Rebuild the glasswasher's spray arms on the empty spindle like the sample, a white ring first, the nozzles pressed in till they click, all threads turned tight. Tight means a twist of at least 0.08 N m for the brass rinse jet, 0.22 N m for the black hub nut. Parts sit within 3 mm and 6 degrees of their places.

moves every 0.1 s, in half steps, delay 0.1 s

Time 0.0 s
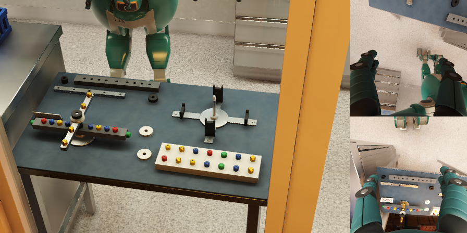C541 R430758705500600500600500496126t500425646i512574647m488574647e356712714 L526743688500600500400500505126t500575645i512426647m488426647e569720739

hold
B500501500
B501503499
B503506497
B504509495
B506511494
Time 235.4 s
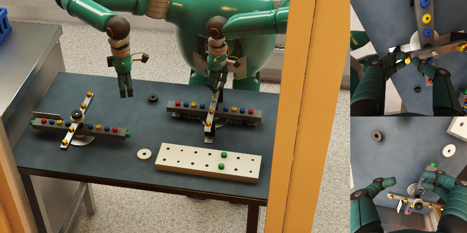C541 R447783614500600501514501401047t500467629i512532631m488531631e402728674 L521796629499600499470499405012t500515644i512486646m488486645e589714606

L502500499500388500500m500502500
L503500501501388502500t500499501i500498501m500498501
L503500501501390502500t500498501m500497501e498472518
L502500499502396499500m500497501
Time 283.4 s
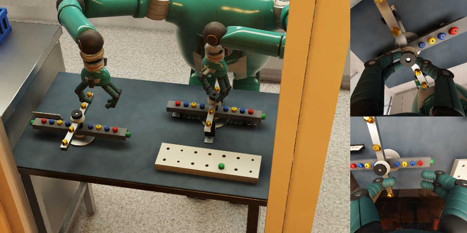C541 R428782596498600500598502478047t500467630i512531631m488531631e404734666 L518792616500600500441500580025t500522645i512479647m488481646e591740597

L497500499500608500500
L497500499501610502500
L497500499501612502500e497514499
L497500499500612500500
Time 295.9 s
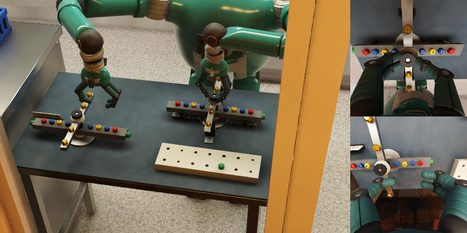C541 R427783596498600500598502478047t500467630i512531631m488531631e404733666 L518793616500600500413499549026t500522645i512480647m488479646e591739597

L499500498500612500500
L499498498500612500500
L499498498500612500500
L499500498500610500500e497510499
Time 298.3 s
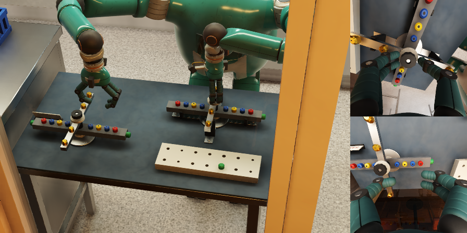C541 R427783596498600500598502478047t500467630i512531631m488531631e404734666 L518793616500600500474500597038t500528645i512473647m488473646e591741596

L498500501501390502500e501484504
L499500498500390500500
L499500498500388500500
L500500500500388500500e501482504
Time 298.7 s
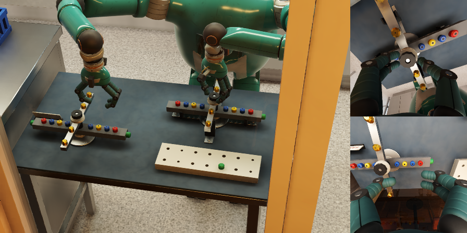C541 R427782596498600500598502478047t500467630i512531631m488531631e404733666 L518793616499600500412500547038t500528645i512473647m488473646e591738597

L500500500501388502500
L500498500501390502500
L501500497502390499500e502478506
L499500498502388499500
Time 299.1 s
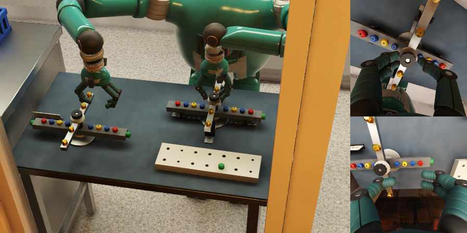C541 R427782596498600500598502478047t500467630i512531631m488531631e404734666 L518793616499600500405499468038t500528645i512473647m488473646e592734598

L500500500500390500500
L500500500500390500500
L502500499500388500500
L502498499500388500500e505476507
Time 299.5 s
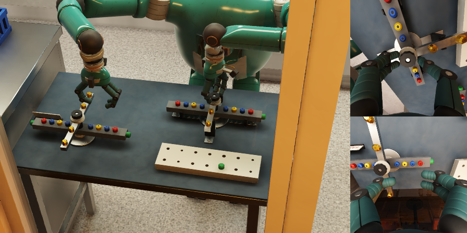C541 R427782596498600500598502478047t500467630i512531631m488531631e404734666 L518793616500600500459500409038t500528645i512473647m488473646e592731599

L502500499500390500500
L500500500500390500500
L500500500500390500500t500497500i500505499m500504500
L500500500500388500500t500496500i500506499e501476508
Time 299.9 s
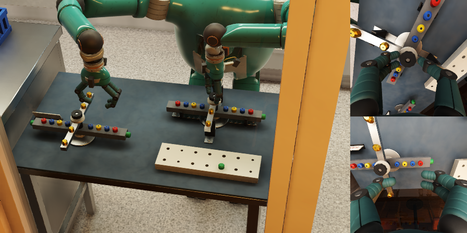C541 R427783596498600500598502478047t500467630i512531631m488531631e404733666 L518793616500600500539500408038t500528645i512473647m488473646e592726600

L501500502501396502500t500496501i500506500m500504501
L501500502501436502500t500496500i500505500m500504500
L500500500500476500500t500501500i500499500m500505500
Lm500506500
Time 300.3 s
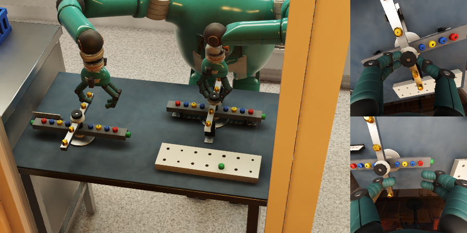C541 R427782596498600500598502478047t500467630i512531631m488531631e404733666 L518793616499600500584501445029t500525646i512479647m488478647e592723601

Lt500495499i500504499m500504499
L502500499500508500500t500487496i500511497m500509497
L502500499500546500500t500488497i500509498m500507497
L500500500500586500500t500488496i500510497m500509496
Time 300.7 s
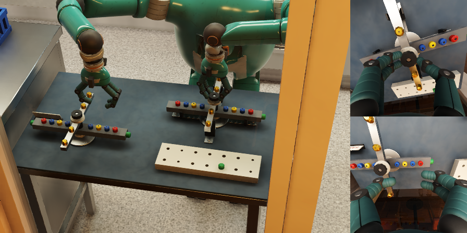C541 R427783596498600500598502478047t500467630i512531631m488531631e404733666 L518793616499600500580500441027t500523645i512480646m488479647e592724601

L499500498500606500500t500487496i500511497m500512496
L499500498500610500500t500486495i500512496e500518494
L499500498500612500500
L500500500498610501500
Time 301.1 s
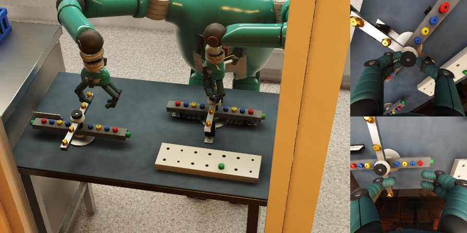C541 R427782596498600500598502478047t500467630i512531631m488531631e404733666 L518793616499600500516501401027t500523645i512480646m488479647e592729599

L500500500498612501500
L497500499499610498500t500485495i500513496m500513496e496514495
L497500499499610498500
L499500498500612500500t500484494m500514495
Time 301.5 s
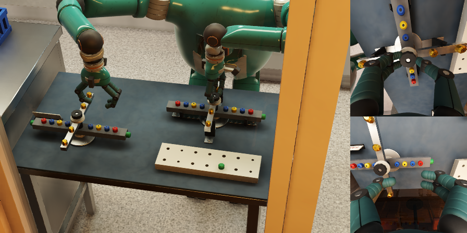C541 R427782596498600500598502478047t500467630i512531631m488531631e404733666 L518793616500600500448500415026t500522645i512480646m488479647e592732598

L500500500500612500500t500482493i500516494m500516494
L500500500498610501500t500480492i500517494m500518494e499516496
L498500501498612501500
L498500501500610500500m500517494
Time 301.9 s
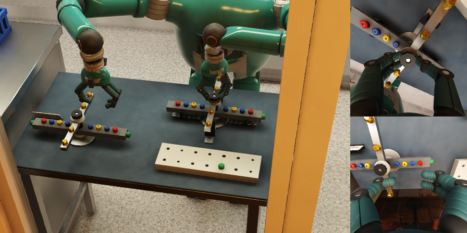C541 R427782596498600500598502478047t500467630i512531631m488531631e404733666 L518793616500600500401500490026t500522645i512480646m488479646e591737597

L499500498500612500500e501512497
L499500498500612500500
L500500500500612500500
L500500500500610500500
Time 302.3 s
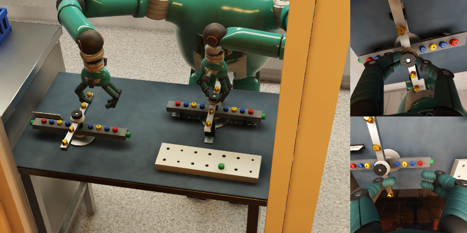C541 R428783596498600500598502478047t500467630i512531631m488531631e404733666 L518793616500600500424500565026t500522645i512480646m488479646e591740597

L500500500500612500500
L500500500500612500500e499512498
L499500498500612500500
L499500498500610500500
